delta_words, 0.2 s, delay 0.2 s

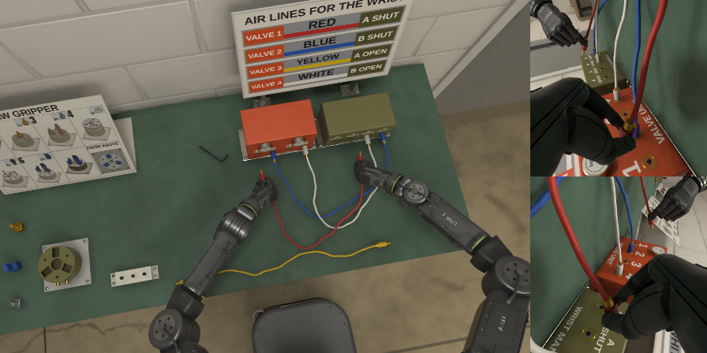R 288 1172 325, -15 56 82, -98 0 -18, 2, tips 13 29 104, 13 50 106, 6 38 52, -8 36 47, -18 35 42. L -6 1174 270, -14 56 82, -99 0 -17, 2, tips 14 -29 104, 13 -50 105, 5 -38 53, -8 -36 47, -18 -35 43. Base. Camera 1263, 0 97 23, 100 0 0

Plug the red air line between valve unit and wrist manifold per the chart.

R left 8 down 34 away 37 tipnear 8 tipright 1 close 2t503529486i506472485m500500500r500500500l501499501 L left 10 down 32 away 39 tipnear 8 tipright 1 close 2t503474488i506527486m500500500r500500500l500500500 B500500500
